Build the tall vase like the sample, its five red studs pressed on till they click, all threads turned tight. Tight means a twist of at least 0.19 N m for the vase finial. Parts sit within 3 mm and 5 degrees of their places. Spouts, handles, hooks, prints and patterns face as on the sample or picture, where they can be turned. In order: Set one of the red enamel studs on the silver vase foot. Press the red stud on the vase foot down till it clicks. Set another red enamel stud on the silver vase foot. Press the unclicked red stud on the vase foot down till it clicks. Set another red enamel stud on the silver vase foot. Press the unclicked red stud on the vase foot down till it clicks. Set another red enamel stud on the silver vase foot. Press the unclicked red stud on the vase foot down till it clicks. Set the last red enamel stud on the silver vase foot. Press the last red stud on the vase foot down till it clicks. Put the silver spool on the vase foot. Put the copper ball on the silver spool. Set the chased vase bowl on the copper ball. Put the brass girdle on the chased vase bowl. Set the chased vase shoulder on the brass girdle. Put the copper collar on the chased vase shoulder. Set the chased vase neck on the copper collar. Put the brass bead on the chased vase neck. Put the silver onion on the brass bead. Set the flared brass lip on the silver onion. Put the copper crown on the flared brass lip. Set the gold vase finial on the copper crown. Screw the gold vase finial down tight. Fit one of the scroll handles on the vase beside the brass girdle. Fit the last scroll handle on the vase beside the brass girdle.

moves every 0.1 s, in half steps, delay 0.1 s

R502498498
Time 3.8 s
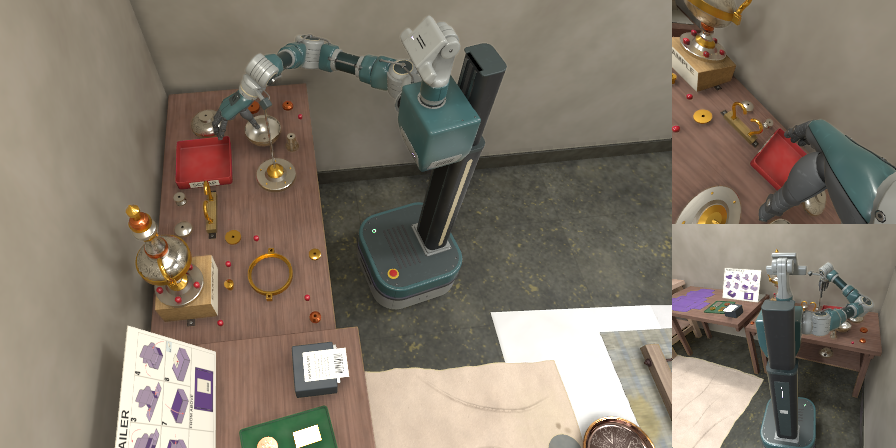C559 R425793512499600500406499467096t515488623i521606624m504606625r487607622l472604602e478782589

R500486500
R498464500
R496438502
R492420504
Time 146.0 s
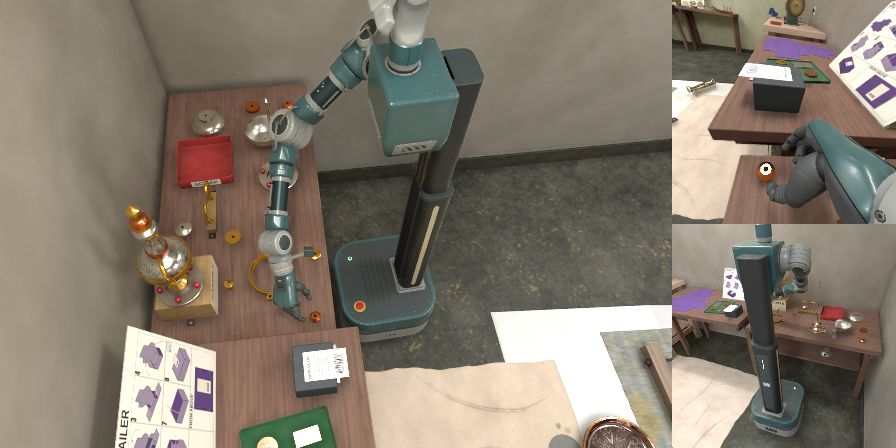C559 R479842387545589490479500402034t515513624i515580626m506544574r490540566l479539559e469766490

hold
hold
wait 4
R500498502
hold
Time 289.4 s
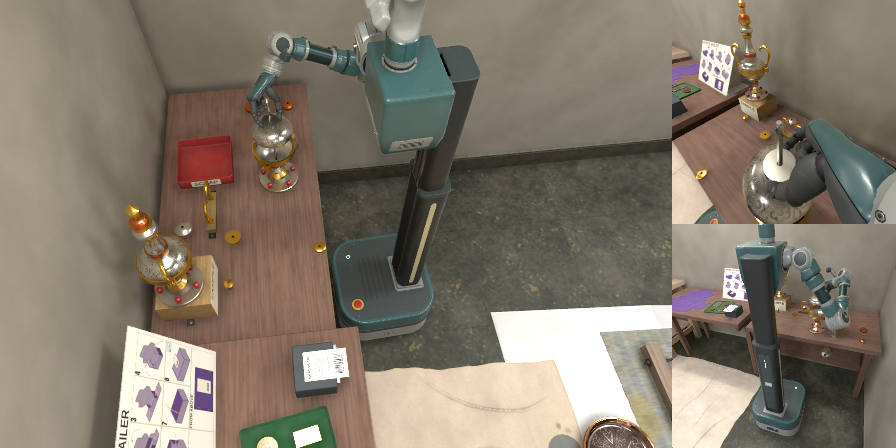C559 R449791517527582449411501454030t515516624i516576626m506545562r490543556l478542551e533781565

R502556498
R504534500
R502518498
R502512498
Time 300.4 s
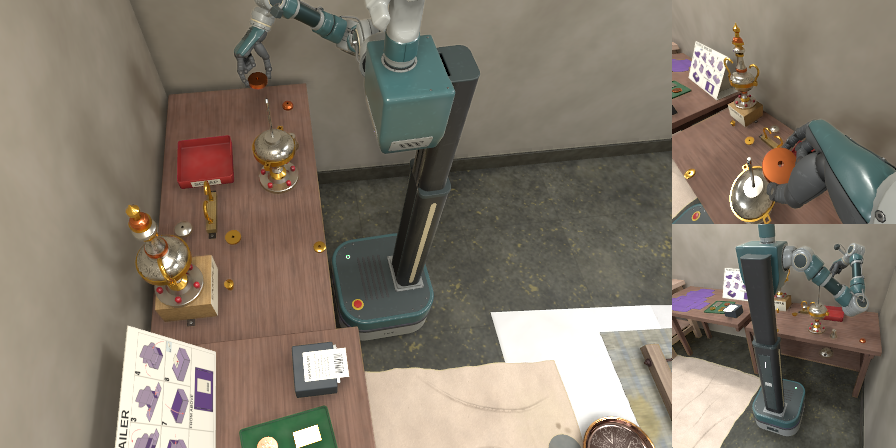C559 R444757527522588458411501455034t515513624i515579625m506545563r490543556l478541551e515765581

R525504448500498496500
R522508459
R516510471500498498500
R511512483
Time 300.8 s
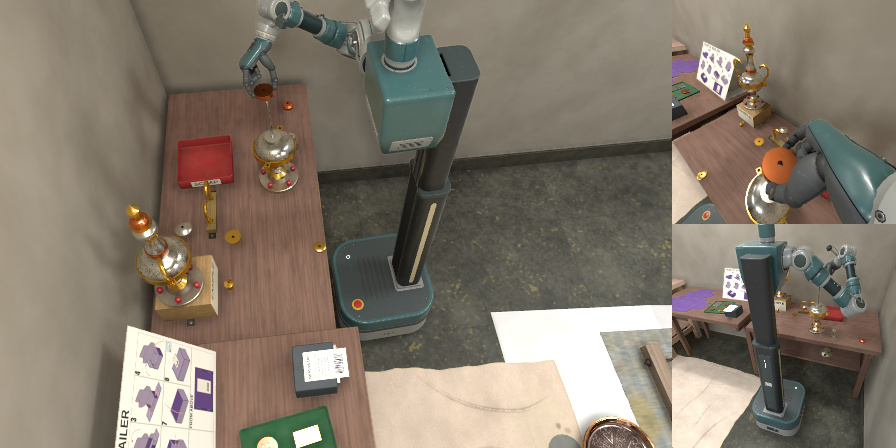C559 R448758519524588458412502453034t517513624i515579625m506545563r490543556l478541551e515766580

R506514494
R502510498t500518498
hold
hold
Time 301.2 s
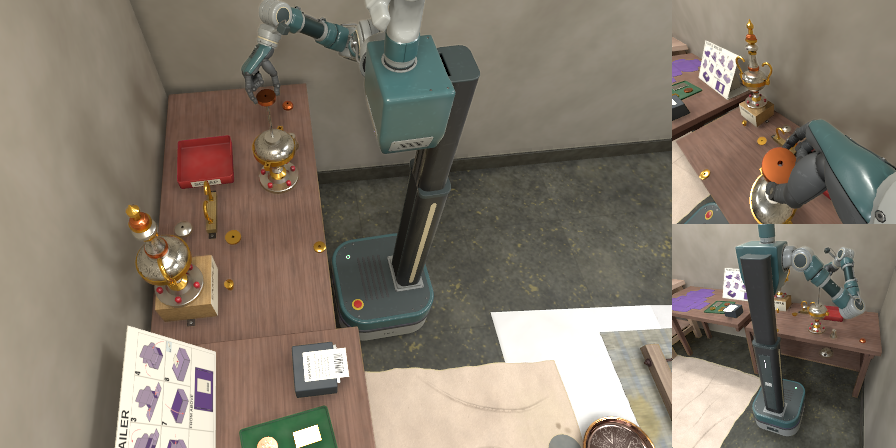C559 R449761517525587458412503453034t517513624i515579625m506545563r490543556l478541551e516768579

hold
hold
R504520498
R504546498
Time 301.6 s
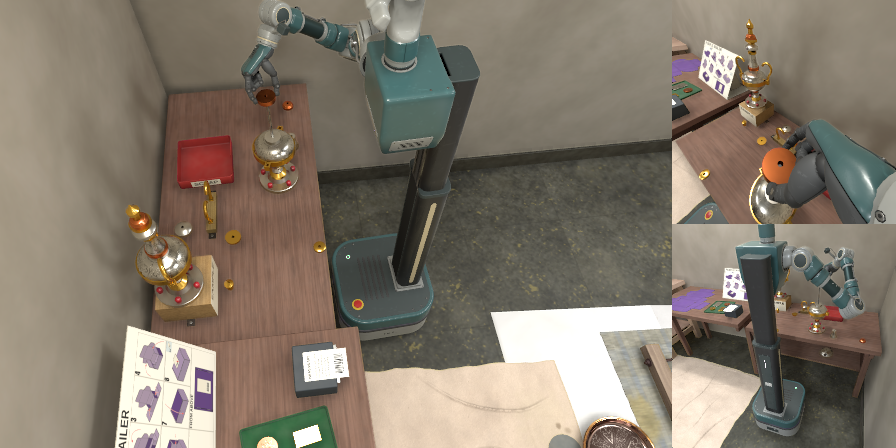C559 R449761517525587458412503453034t516513624i515579625m506545563r490543556l478541551e516768579

R504568498
R502580498
R502586498
R502586498
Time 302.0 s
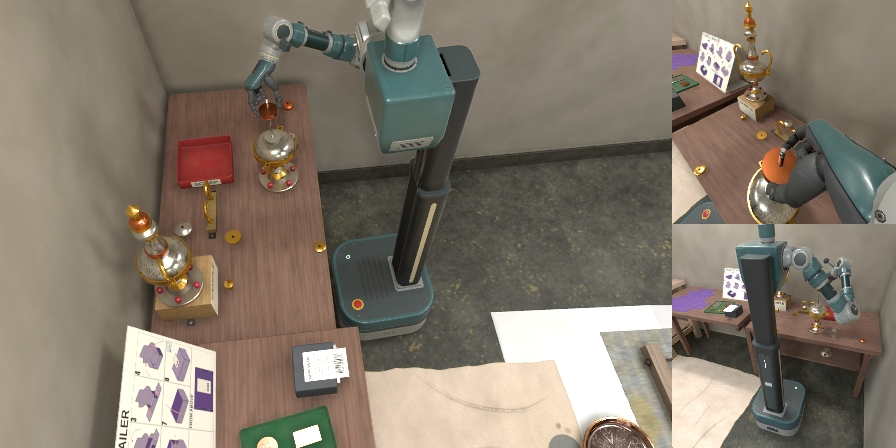C559 R449779517525587458412503453034t516513624i515579625m506545563r490543556l478541551e526774574

R502586498
R502580498
R502564498e525518476
R502548498
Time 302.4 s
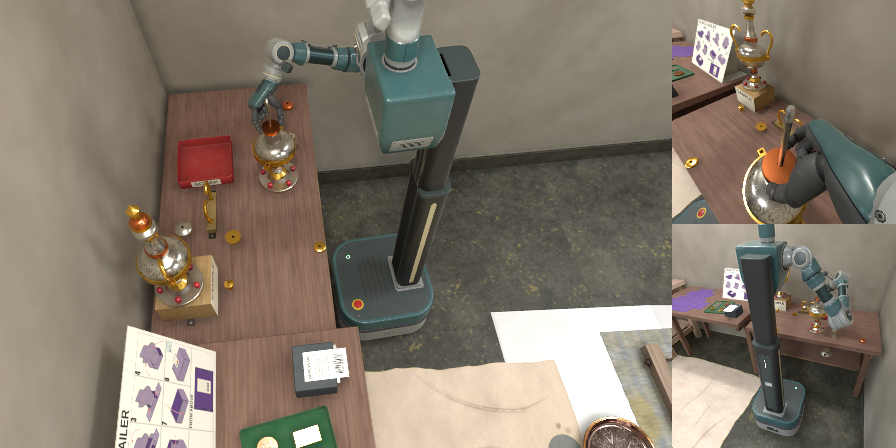C559 R449794516525587458412503453034t516513624i515579625m506545563r490543556l478541551e532777571

R502532498
R502520498
R502508498
hold
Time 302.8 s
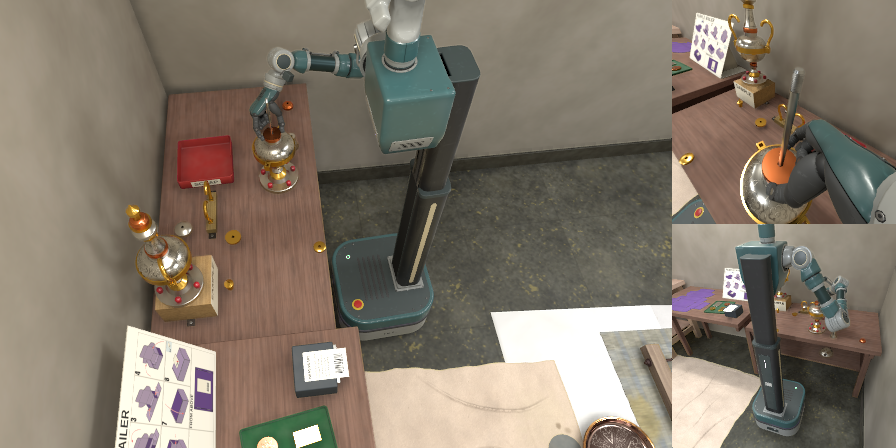C559 R449801516525587458412503453034t516513624i515579625m506545563r490543556l478541551e535779567

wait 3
R502502498t500510499i500491499
Rt500499500i500499500
Ri500501500
Rt500498500i500501500
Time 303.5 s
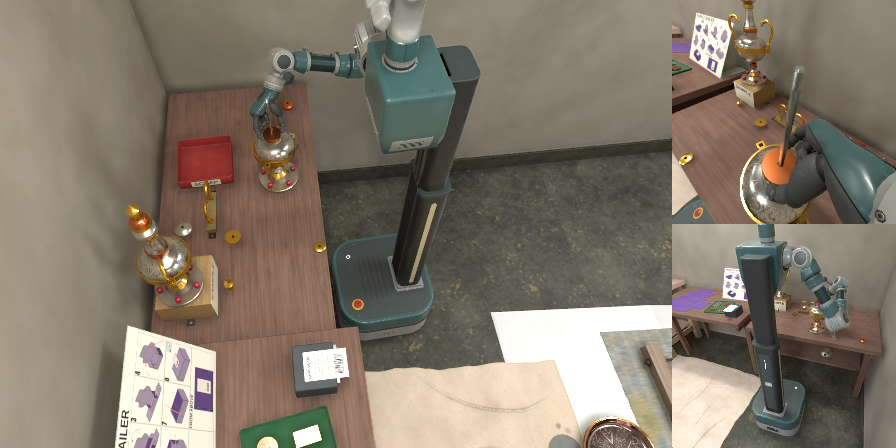C559 R449801516525587458412503453037t516510624i515580625m506545563r490543556l478541551e535779567

Rt500499500i500502500
Rt500498500i500503500
Rt500493500i500509500m500499504r500498504l500500502
Rt500494500m500498507r500499504l500499503
Rm500499509r500498507l501498506
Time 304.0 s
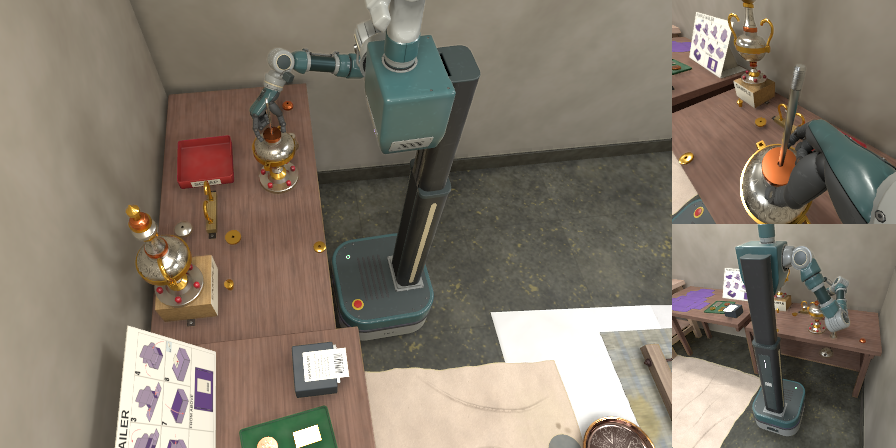C559 R449801516525587458412503453046t516505625i515588625m506543566r490542559l478541553e535779567

Rr500500504
R497494510t499500500m500501504r500500504l500500503
R486484529m500500502r500500502l500500502
R479484549500504500500m500500502r500500502l500500502
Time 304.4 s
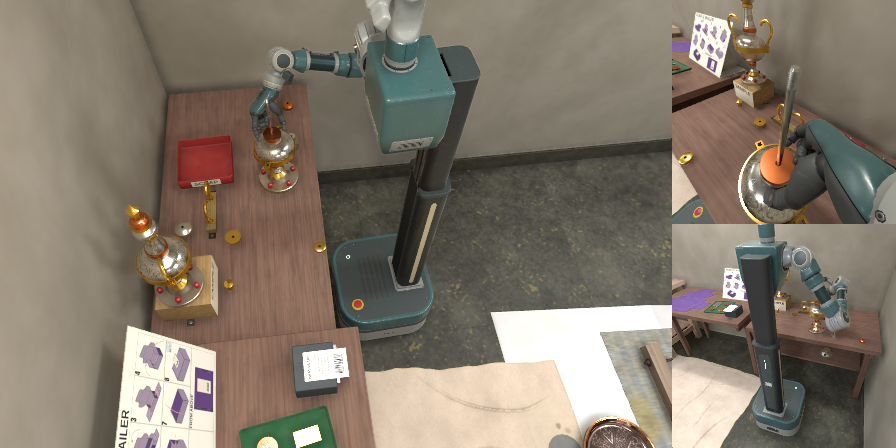C559 R448800519525587458412503453048t515504624i515590625m506543573r490541564l478540557e534778569

R480494569498506500500
R489514581498510500500t500505500i500494500r500499502l500500502
R501538584496516500500t500510500i500489500
R513556581496518500500t500511500i500488500
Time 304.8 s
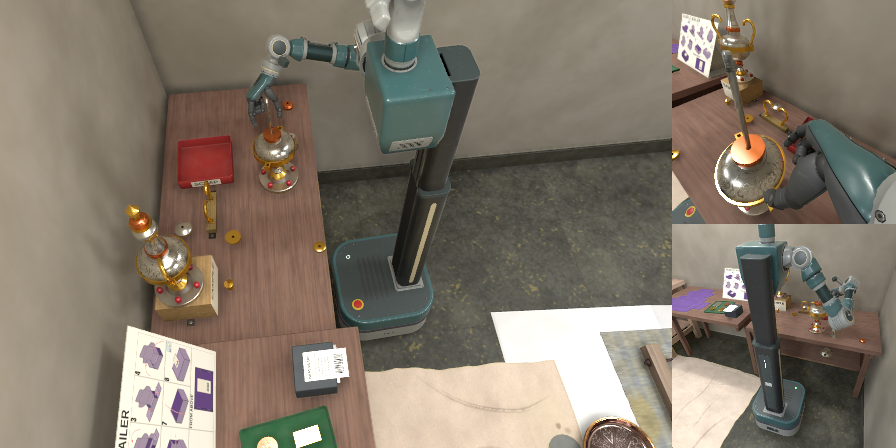C559 R444801533523587456409502458044t515506625i515587625m506543574r490541565l478539559e534776571

R521566577496518500500t500501500i500498500l501500500
R528574568494516500500t501507499i501492499m500500498r500500499l501500498
R536580558494512500500t500502500i500498500m500501500r499500500l501500500
R537582552496508500500t500503500m500500501r500500501
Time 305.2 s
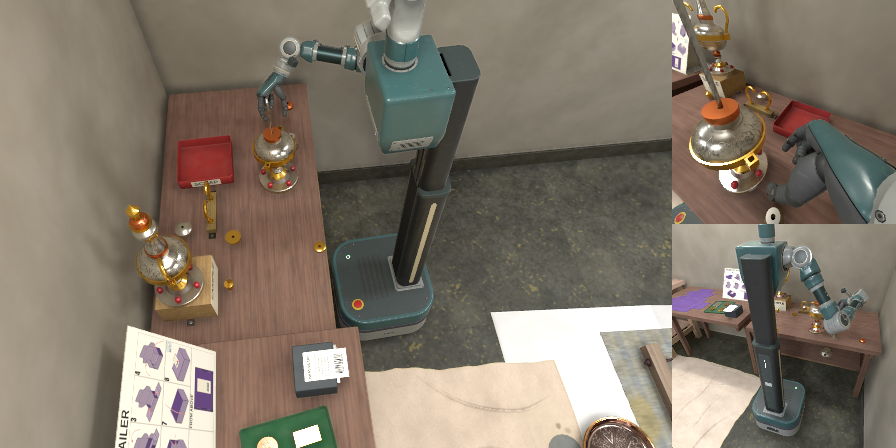C559 R449816549517584449405500469031t515515624i516577625m506543573r490540566l479539559e542777568

R535582546494504498500t500504500i500496500m500500501r500500501
R530574540t500501500i500501500
R522556531496498500500
R513534517
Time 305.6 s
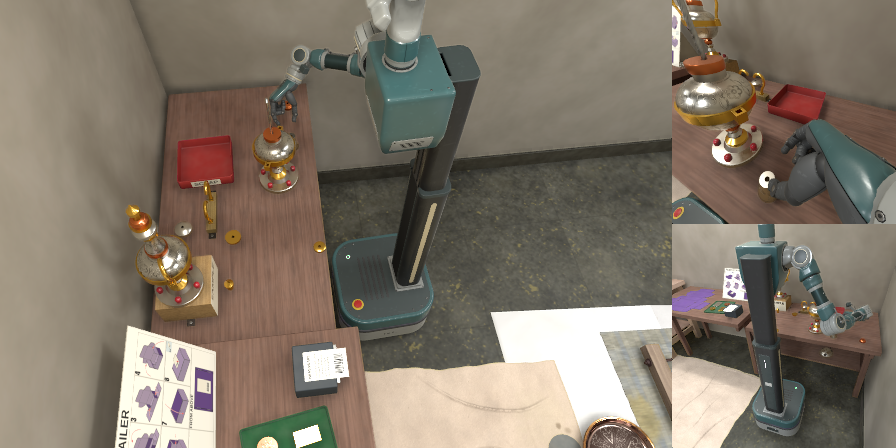C559 R456834559516582444404499471027t515517624i515576625m506544574r490540566l479539560e545779565

R504514506
hold
hold
hold
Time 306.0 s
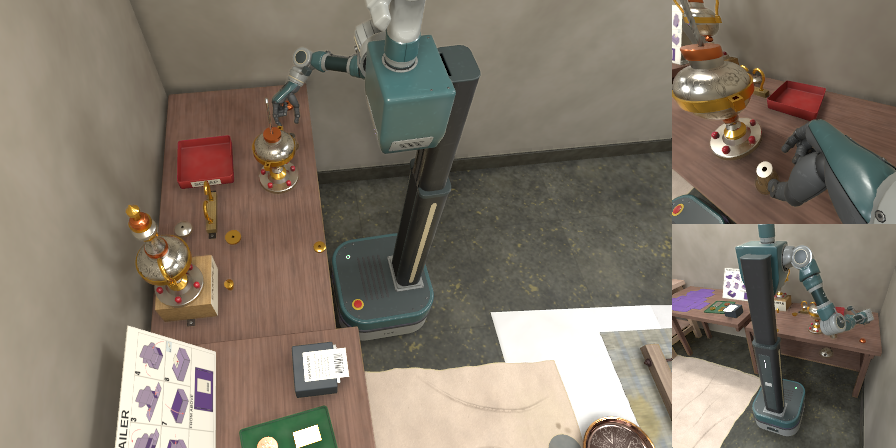C559 R457836560516582444404499471028t515517624i515577625m506544574r490540566l479539560e544780565

hold
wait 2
R505518486
R511536475
R510540471
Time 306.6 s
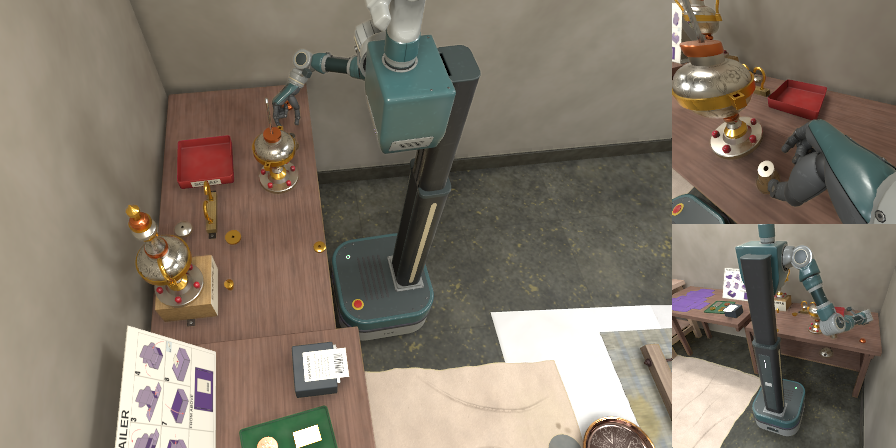C559 R458839558516581444404499471028t515517624i515577625m506544574r490540566l479539560e545781563

R508536473
R507530478
R507524482
R503512490
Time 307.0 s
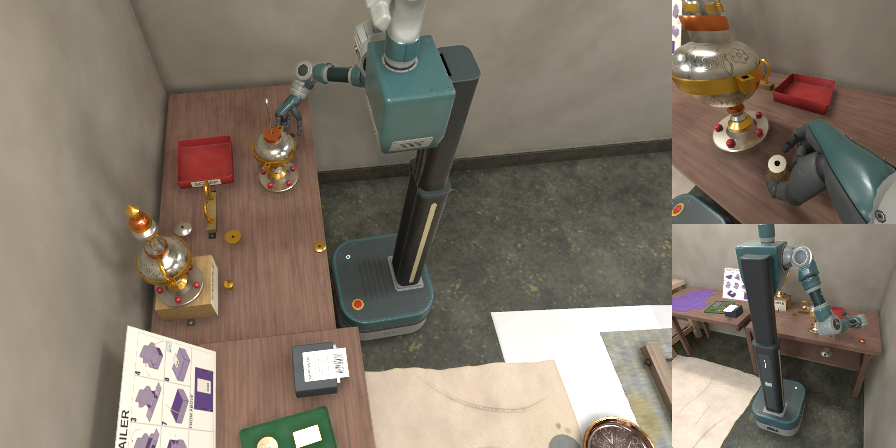C559 R459846553516581444404499471028t515517624i515577625m506544574r490540566l479539560e545783559

hold
hold
Rt500503500i500498500
Rt500505500i500496500
Ri500496500
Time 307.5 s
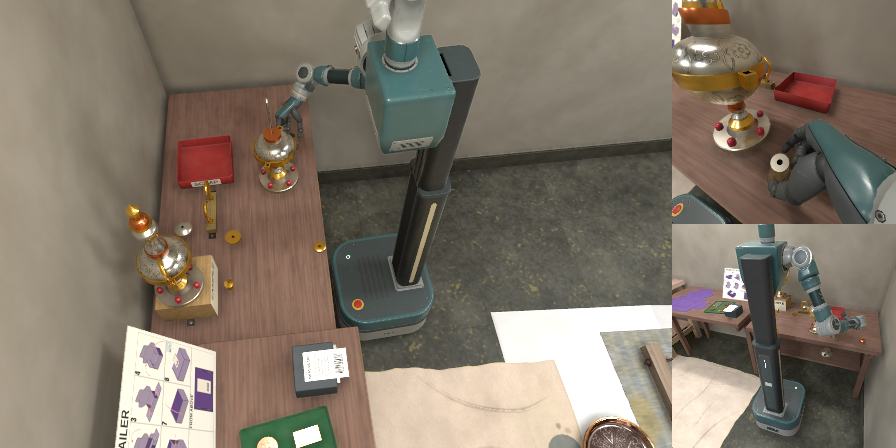C559 R459846553516582444404499471027t515518624i515576625m506544574r490540566l479539560e545783559

R502500498t500504500i500496500
Rt500504500i500496500
Rt500504500i500496500
Rt500504500i500496500
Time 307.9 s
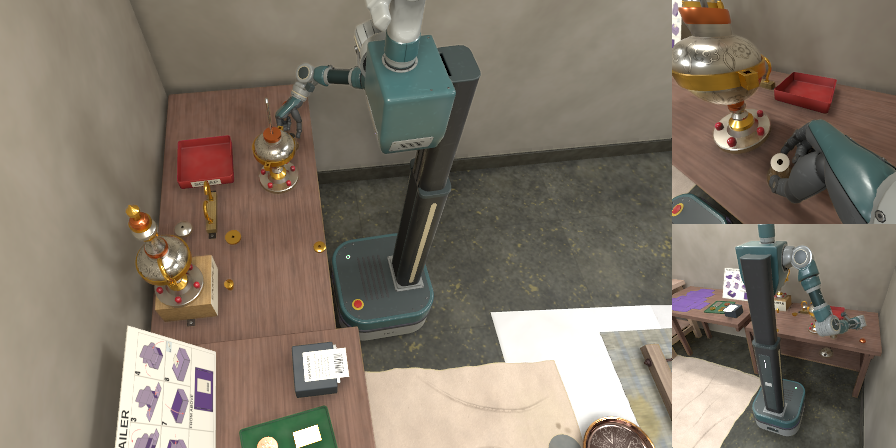C559 R459847553516582444404499471018t515524624i516571625m506543574r490540566l479539560e545783559

Rt500504500i500496500
Rt500504500i500496500
Rt499500500i500496500
Rt500504499i500496499r500500499l500500499
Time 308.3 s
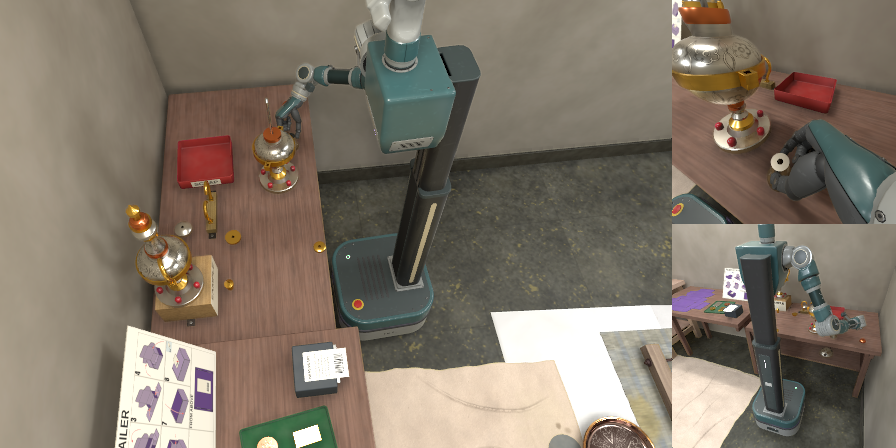C559 R459846553516582444404499471014t515526625i516568626m506543574r490540566l479539560e545783559

Rt501512497i501489497m500500497r500500497l500500498
Rt502520494i502483494l500500497
Rt502520494i503482494m500500497r500500497
Rt502520494i503481494m500500497r500500497l501500497
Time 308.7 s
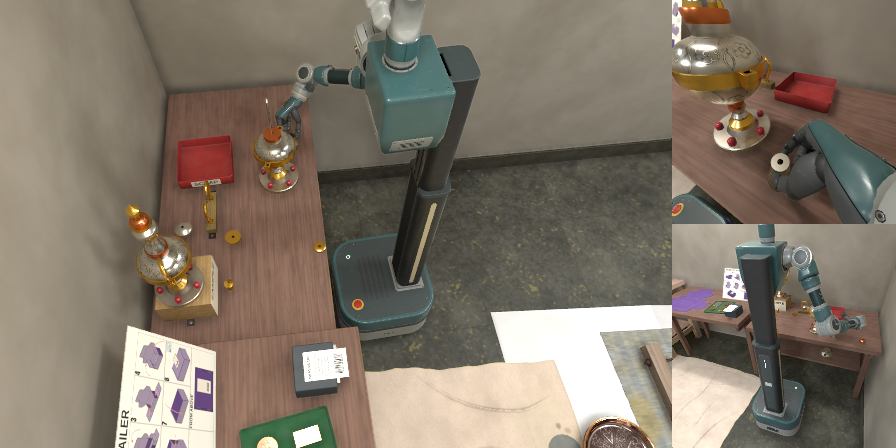C559 R459847553516582444404499471012t515528624i516566625m506544571r490540563l479539557e545783559

Rm500500497r500500497
Rm500500497r500500497l501501498
Ri502482494m500500497r500500497l500500498
hold
R500494498m500500497r500501497l500500498
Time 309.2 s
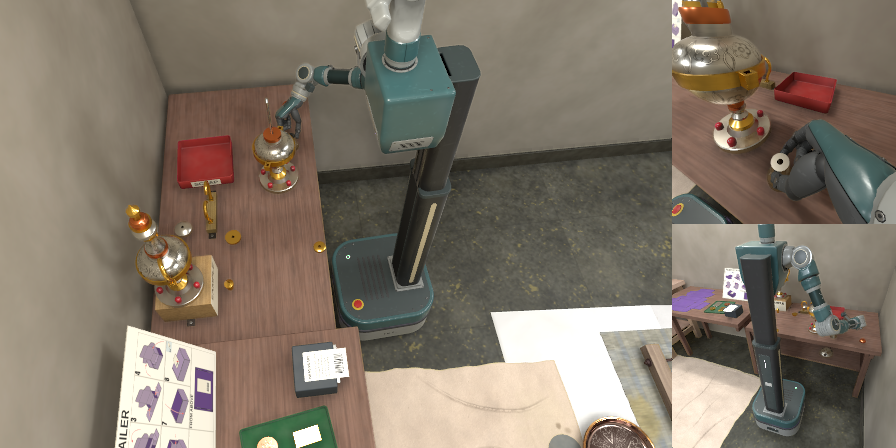C559 R459847553516582444404499471012t515528624i516566625m506544567r490540559l479540554e545783559

R500472498
R498446500m500500497l500501498
R492422502502496500500
R484406505500494500500m500501498r499501499l500501499
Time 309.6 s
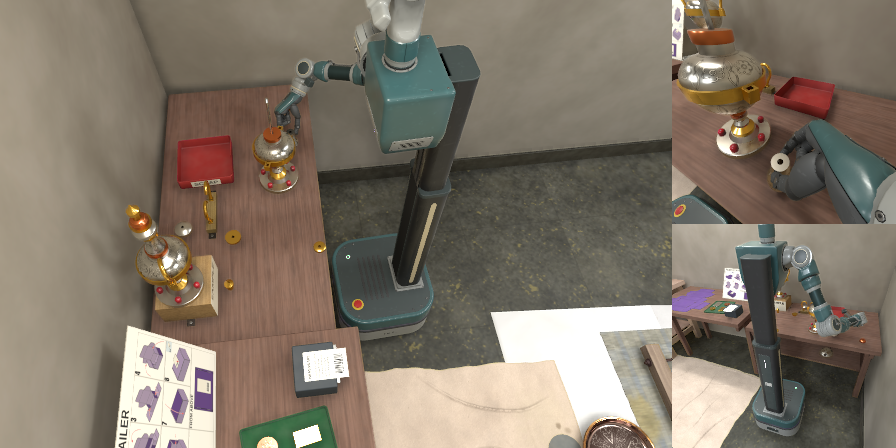C559 R458837553517582445405500470012t515528624i516566625m506544564r490541557l478541552e547781562

R474396506500492500500
R468392506500490500500
R466390498500488500500r500502499l500501499
R469392488498486500500
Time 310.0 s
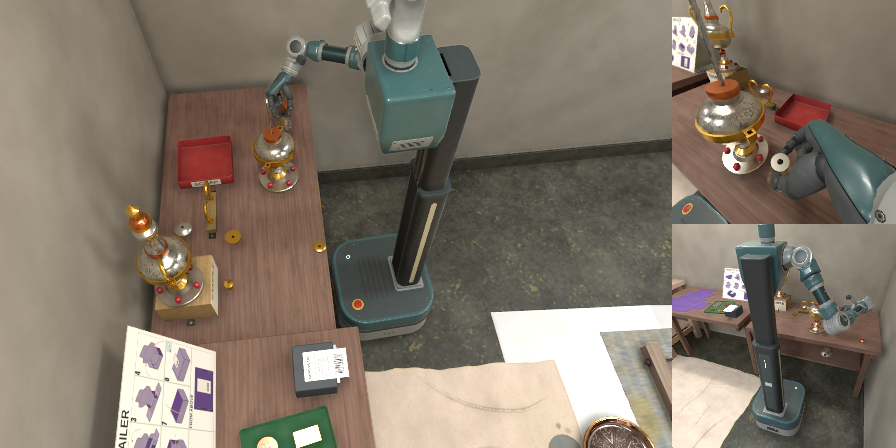C559 R453817555520582447407500465012t515528624i516566625m506545563r490542557l478541551e545777568

R476392471498488500500
R483396459498488500500
R489400447500488500500e467486520
R490402440500488500500
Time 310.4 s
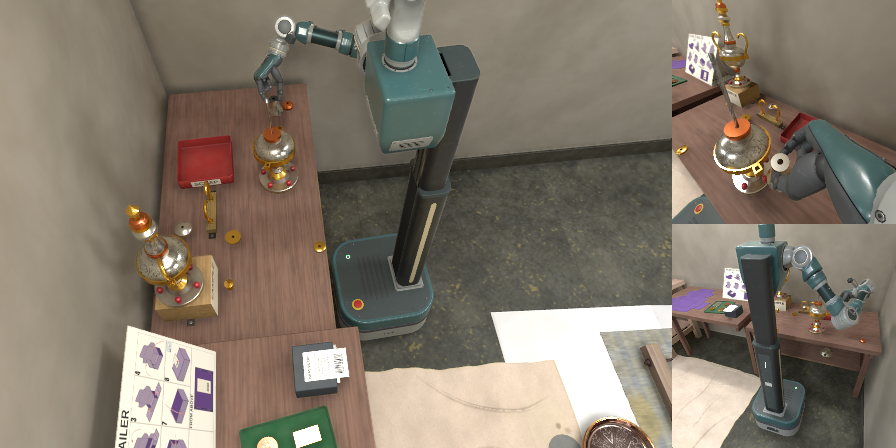C559 R448792547525582449411500455012t515528624i516566625m506545563r490543556l478542551e536771577

R490402440498490500500
R489400445498490500500
R487398451500488500500
R485396455500488500500
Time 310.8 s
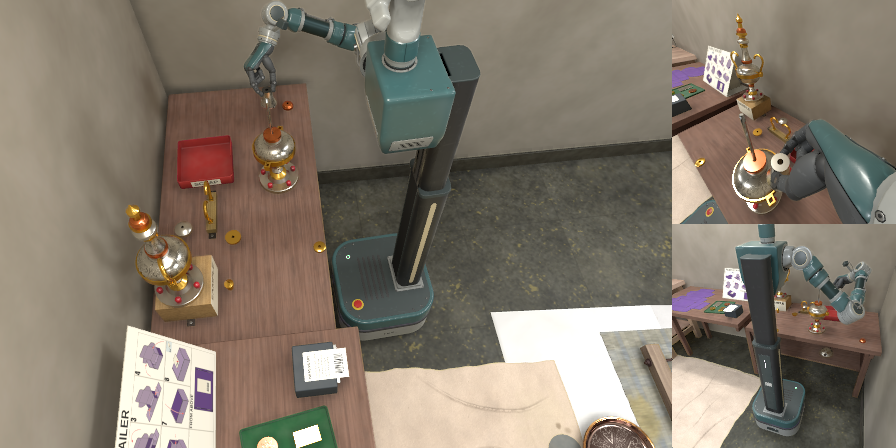C559 R446771536529582451415500448012t515528624i516566625m506545563r490543556l478542551e525765582

R481396459498488500500
R482400465498488500500
R486418473500492500500
R491440481500494500500
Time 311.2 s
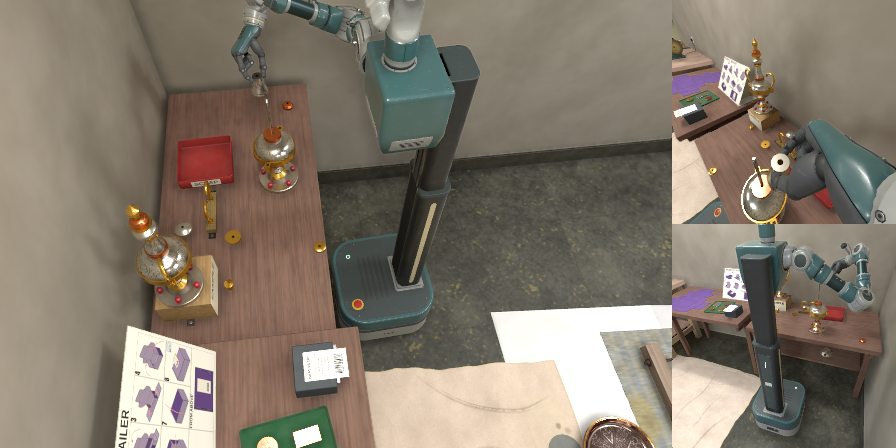C559 R442751529533582454419500441012t515528624i516566625m506545563r490543556l478542550e511754588

R497466490
R502488496498500500500
hold
hold
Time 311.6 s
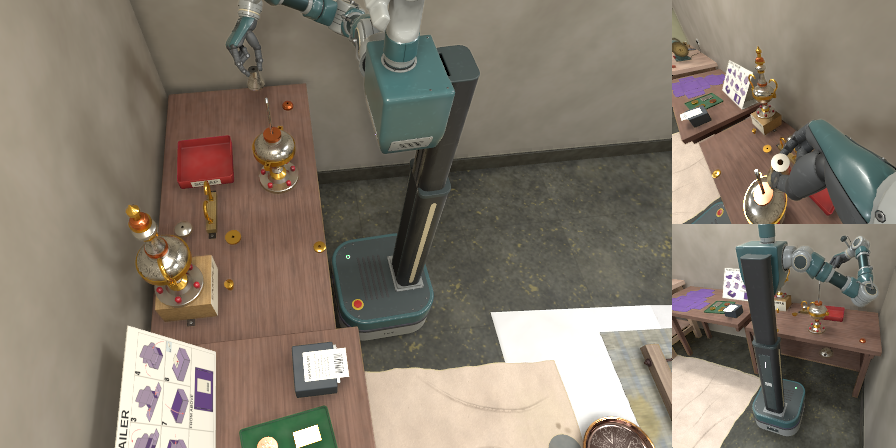C559 R442747528534582454420499440012t515528624i516566625m506545563r490543556l478542550e509751589

hold
hold
hold
R513500483
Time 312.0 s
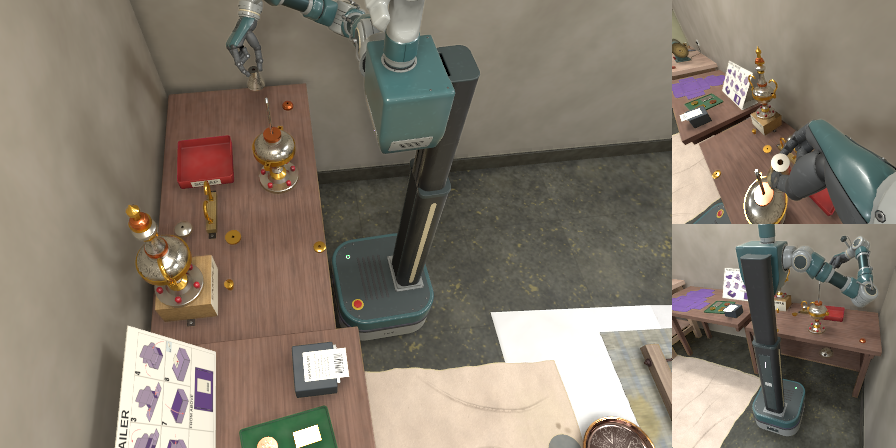C559 R441747528534582454420499440012t515528624i516566625m506545563r490543556l478542550e509752589

R524502466502500500500
R533504456
R533506454502498500500
R528508464
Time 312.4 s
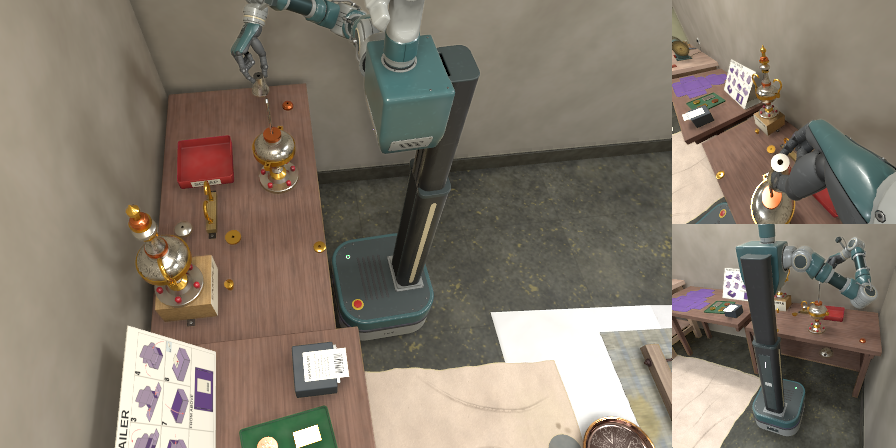C559 R447748520534582455420500440012t515528624i516566625m506545563r490543556l478542550e510753588

R519510477
R509514487
R504514494
R502508498
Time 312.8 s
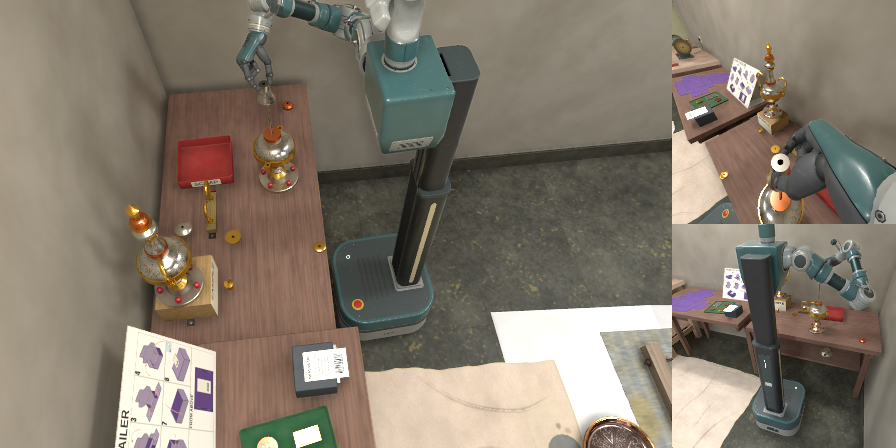C559 R449750517535582455420500439012t515528624i516566625m506545563r490543556l478542550e511755588

R502502498
hold
R504498498502500502500
hold
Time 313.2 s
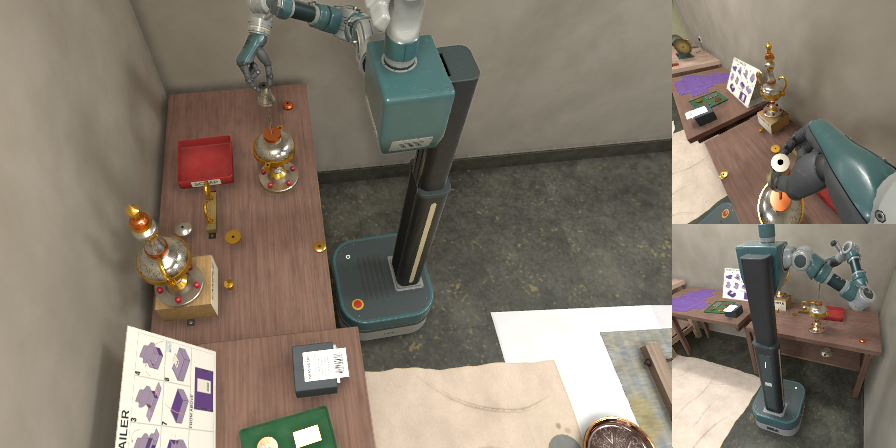C559 R449751517535582455420500439012t515528624i516566625m506545563r490543556l478542550e512756587

hold
hold
R502520498
R502542498
